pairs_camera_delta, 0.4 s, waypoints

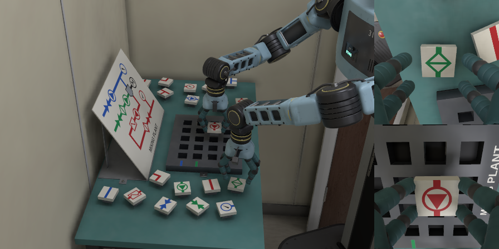R 95 5 1688, 1 82 57, 100 4 -7, 43, tips 19 -29 131, 19 30 131, -19 30 131, -19 -29 131. L 156 152 1488, 1 83 56, -96 -15 24, 53, tips 19 35 131, 19 -35 131, -19 -35 131, -19 35 131. Base. Camera 1808, -1 -83 -56

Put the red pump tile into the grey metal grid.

R: position x=+0 y=+3 z=-3 rotation rx=-0.4 ry=+0.2 rz=+0.2 grip=-15 thumb thumb_x=+0 thumb_y=+15 thumb_z=-4 index index_x=+0 index_y=-25 index_z=-7 middle middle_x=+0 middle_y=-25 middle_z=-7 ring ring_x=+0 ring_y=+24 ring_z=-7 | L: position x=+0 y=+0 z=+0 rotation rx=+0.3 ry=+0.6 rz=+0.3 grip=+1 thumb thumb_x=+0 thumb_y=+0 thumb_z=+0 index index_x=+0 index_y=-1 index_z=+0 middle middle_x=+0 middle_y=-1 middle_z=+0 ring ring_x=+0 ring_y=+0 ring_z=+1
